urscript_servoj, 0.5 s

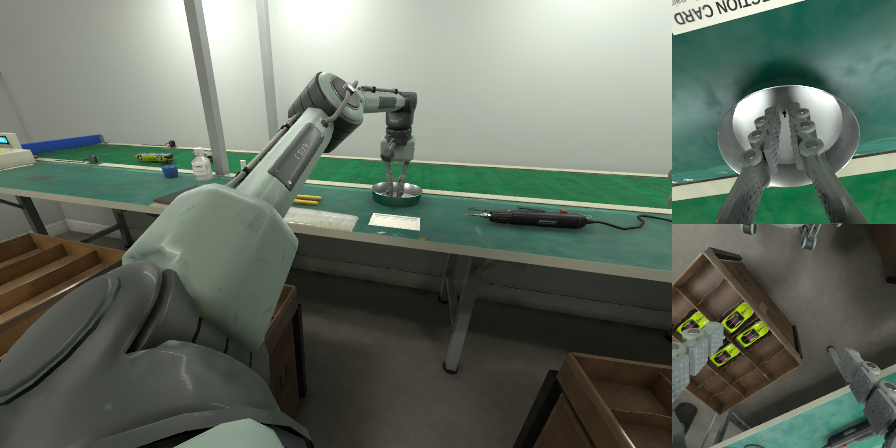R joints 133 7 -100 76 133 -97 68, 476 68 951, 0 0 -100, 0 100 0, 116. L joints -61 135 23 29 137 -79 16, 629 663 777, 13 11 -99, -70 71 -2, 11. Torso joints 145. Camera 113 81 1038, 44 79 -42, 87 -49 0
servoj([2.3269, 0.1187, -1.7471, 1.3208, 2.3147, -1.6922, 1.1794]) # right
rq_move(0) # right
servoj([-1.0572, 2.3520, 0.3933, 0.5048, 2.3954, -1.3800, 0.2731]) # left
rq_move(232) # left
set_torso([0.145])

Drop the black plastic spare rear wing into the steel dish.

servoj([2.3273, 0.1198, -1.7469, 1.3224, 2.3148, -1.6918, 1.1797]) # right
servoj([-1.0416, 2.3631, 0.3964, 0.4825, 2.3906, -1.4135, 0.2682]) # left
rq_move(211) # left
